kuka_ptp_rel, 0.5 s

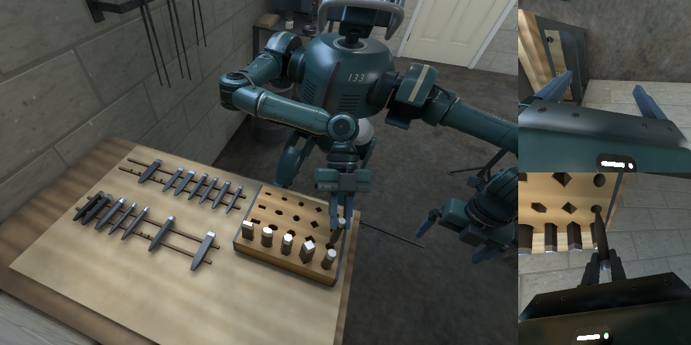R joints 97 -4 -87 86 -123 71 -115, 499 188 169, 60 37 -71, -52 86 0, 18. L joints 75 82 -62 109 92 -103 27, 379 420 114, 0 0 -100, 0 100 0, 110. Torso joints 286. Base. Camera 852 190 664, -58 -35 -74, -53 85 1

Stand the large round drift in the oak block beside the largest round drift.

R: PTP_REL {A1 -2.72, A2 0.38, A3 -3.51, A4 1.55, A5 -4.86, A6 -2.64, A7 2.32}
R: GRIP(0.4)
